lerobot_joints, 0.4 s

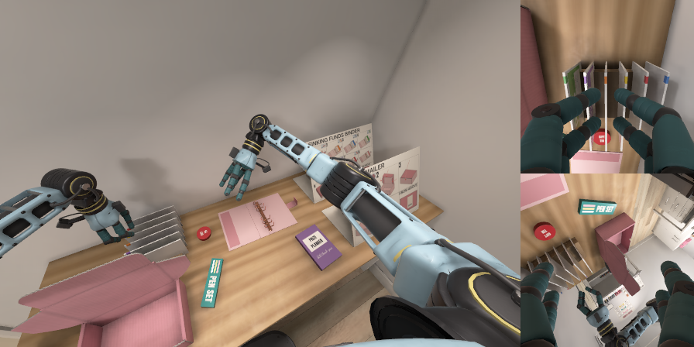R joints 70 20 -57 53 -68 102 44, 513 -58 1074, -45 64 -62, -83 -5 55, 112, tips 19 -66 131, 19 66 131, -19 66 131, -19 -66 131. L joints 73 50 -78 83 -100 87 40, 536 288 975, 0 -2 -100, 99 14 -1, 14, tips 19 15 131, 19 -15 131, -19 -15 131, -19 15 131. Torso joints 778. Base. Camera 134 -26 1484, 69 -24 -68, -33 -94 0
{"right_j1.pos": 69.6, "right_j2.pos": 20.2, "right_j3.pos": -57.2, "right_j4.pos": 53.0, "right_j5.pos": -68.4, "right_j6.pos": 102.2, "right_j7.pos": 44.4, "right_grip.pos": 100, "right_thumb_x.pos": 18.6, "right_thumb_y.pos": -65.9, "right_thumb_z.pos": 130.9, "right_index_x.pos": 18.6, "right_index_y.pos": 65.9, "right_index_z.pos": 131.4, "right_middle_x.pos": -18.6, "right_middle_y.pos": 65.8, "right_middle_z.pos": 131.4, "right_ring_x.pos": -18.6, "right_ring_y.pos": -65.9, "right_ring_z.pos": 131.4, "left_j1.pos": 73.0, "left_j2.pos": 50.2, "left_j3.pos": -77.6, "left_j4.pos": 83.1, "left_j5.pos": -99.7, "left_j6.pos": 87.2, "left_j7.pos": 40.3, "left_grip.pos": 12, "left_thumb_x.pos": 18.6, "left_thumb_y.pos": 15.0, "left_thumb_z.pos": 131.1, "left_index_x.pos": 18.6, "left_index_y.pos": -14.7, "left_index_z.pos": 131.0, "left_middle_x.pos": -18.6, "left_middle_y.pos": -14.7, "left_middle_z.pos": 131.0, "left_ring_x.pos": -18.6, "left_ring_y.pos": 14.7, "left_ring_z.pos": 131.0, "t1.pos": 778.0, "forward.pos": 0.0, "left.pos": 0.0, "turn_left.pos": 0.0}

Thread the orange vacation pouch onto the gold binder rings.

{"right_j1.pos": 69.5, "right_j2.pos": 20.3, "right_j3.pos": -57.1, "right_j4.pos": 53.3, "right_j5.pos": -68.4, "right_j6.pos": 102.2, "right_j7.pos": 44.5, "right_grip.pos": 100, "right_thumb_x.pos": 18.6, "right_thumb_y.pos": -65.2, "right_thumb_z.pos": 131.7, "right_index_x.pos": 18.6, "right_index_y.pos": 66.0, "right_index_z.pos": 131.5, "right_middle_x.pos": -18.6, "right_middle_y.pos": 66.0, "right_middle_z.pos": 131.5, "right_ring_x.pos": -18.6, "right_ring_y.pos": -66.1, "right_ring_z.pos": 131.5, "left_j1.pos": 72.8, "left_j2.pos": 50.3, "left_j3.pos": -78.2, "left_j4.pos": 83.7, "left_j5.pos": -100.8, "left_j6.pos": 87.1, "left_j7.pos": 41.0, "left_grip.pos": 12, "left_thumb_x.pos": 18.6, "left_thumb_y.pos": 15.2, "left_thumb_z.pos": 131.4, "left_index_x.pos": 18.6, "left_index_y.pos": -14.9, "left_index_z.pos": 131.0, "left_middle_x.pos": -18.6, "left_middle_y.pos": -14.9, "left_middle_z.pos": 131.0, "left_ring_x.pos": -18.6, "left_ring_y.pos": 14.6, "left_ring_z.pos": 131.3, "t1.pos": 778.0, "forward.pos": -0.2, "left.pos": -0.1, "turn_left.pos": 0.0}
